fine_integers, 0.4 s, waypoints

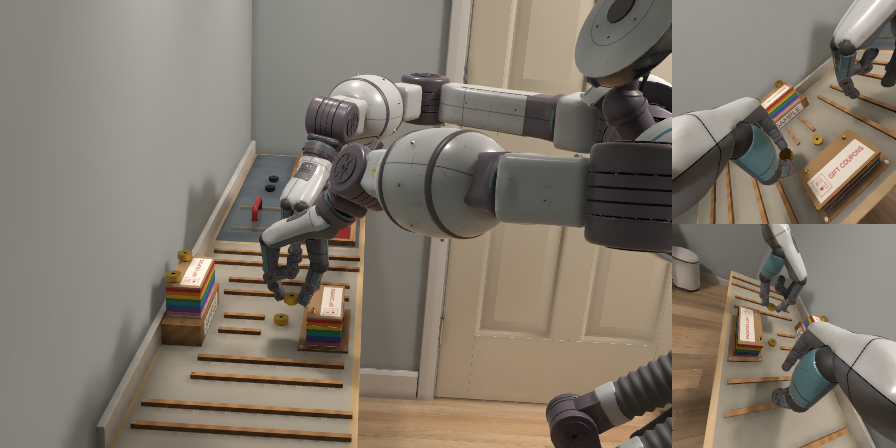R 723 35 88, -3 3 -100, 50 87 1, 21, tips 22 29 154, 22 87 155, 9 54 93. L 728 245 96, 1 -4 -100, -97 23 -2, 8, tips 21 -38 153, 23 -79 154, 9 -54 80. Base. Camera 616 1489 681, 3 -94 -35, -100 -5 4
72273,3525,8754,-8023,-30025,-328,2087,2175,2943,15355,2221,8726,15509,861,5413,9312,72812,24513,9567,19335,-24549,548,842,2148,-3773,15291,2333,-7885,15423,889,-5424,7986,0,0,0

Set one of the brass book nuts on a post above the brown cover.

72248,3572,8783,-8028,-30032,-324,2094,2155,2951,15357,2205,8649,15494,855,5411,9274,69518,23235,9235,20361,-23738,605,0,2169,-4579,15105,2431,-7100,15226,889,-5624,7811,-43,32,1
